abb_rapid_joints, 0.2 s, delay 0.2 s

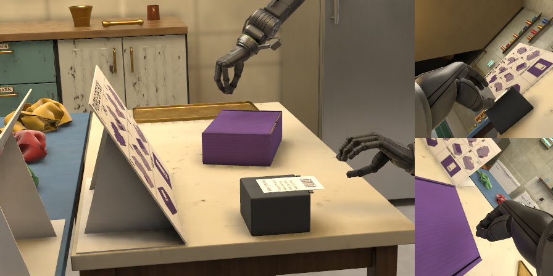R joints 84 30 -116 86 52 -20 45, 590 -57 149, 10 9 -99, 75 65 14, 0, tips 13 34 105, 18 43 106, 3 45 105, -10 42 102, -23 44 92. L joints -54 43 -8 100 66 68 -29, 261 417 102, 84 29 -46, -47 -6 -88, 26, tips 13 -20 104, 17 -58 106, 4 -59 105, -10 -59 102, -23 -60 92. Torso joints 766. Base. Camera 214 1699 497, 23 -94 -26, -97 -23 -3
T_ROB_R: MoveAbsJ [84.3,30.3,-116.4,85.7,51.6,-20.2,45.1], vmax, fine, tool0;
T_ROB_R: g_MoveTo 0.0;
T_ROB_R: Set_thumb [12.9,33.6,105.0];
T_ROB_R: Set_index [18.0,43.3,105.9];
T_ROB_R: Set_middle [3.1,44.5,105.4];
T_ROB_R: Set_ring [-10.5,42.2,102.5];
T_ROB_R: Set_little [-23.1,43.7,91.8];
T_ROB_L: MoveAbsJ [-54.1,43.4,-8.4,100.4,65.7,67.7,-29.4], vmax, fine, tool0;
T_ROB_L: g_MoveTo 25.9;
T_ROB_L: Set_thumb [12.7,-20.1,104.3];
T_ROB_L: Set_index [17.5,-58.3,105.5];
T_ROB_L: Set_middle [3.6,-58.9,105.2];
T_ROB_L: Set_ring [-10.4,-59.0,102.4];
T_ROB_L: Set_little [-23.1,-60.4,91.7];
Set_torso [766.5];
Set_base [0.0,0.0,0.0];

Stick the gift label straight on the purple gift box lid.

T_ROB_R: Set_thumb [12.9,42.2,102.2];
T_ROB_R: Set_index [17.0,38.4,103.9];
T_ROB_R: Set_middle [3.1,42.1,104.2];
T_ROB_R: Set_ring [-10.5,41.8,102.4];
T_ROB_R: Set_little [-23.2,43.6,91.8];
T_ROB_L: MoveAbsJ [-48.7,41.2,-9.0,94.5,68.1,66.8,-23.9], vmax, fine, tool0;
T_ROB_L: Set_thumb [12.8,-19.9,104.4];
T_ROB_L: Set_index [17.4,-58.4,105.5];
T_ROB_L: Set_middle [3.7,-59.0,105.1];
T_ROB_L: Set_ring [-10.4,-59.1,102.3];
T_ROB_L: Set_little [-23.1,-60.6,91.7];
